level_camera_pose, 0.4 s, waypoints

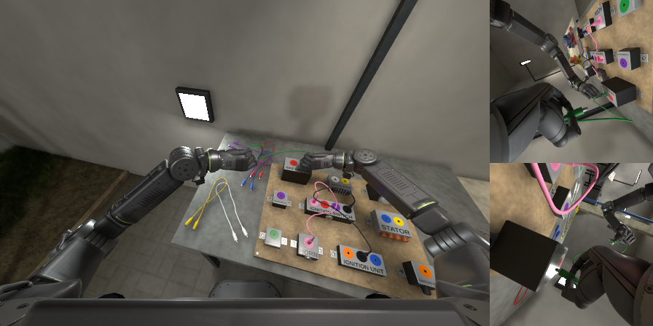R 241 503 445, -42 41 81, -88 0 -47, 0, tips 15 30 90, 16 49 91, 5 37 53, -9 36 47, -18 35 43. L 14 384 350, 49 37 79, -87 10 49, 1, tips 14 -29 89, 16 -47 91, 5 -38 53, -8 -35 47, -18 -35 43. Base. Head 0 50. Camera 619, 0 77 64, 100 0 0
R560626361458541581412500453000t500500500i500500500m500500500r500500500l500500500 L504596337549537579413510549001t500500500i500500500m500500500r500500500l500500500 B500500500 E500500

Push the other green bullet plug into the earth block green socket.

R560627361448542574417494445000t502514493i503485490r500499501 L504596338549537579413510549000t502485492i503514491 E499500
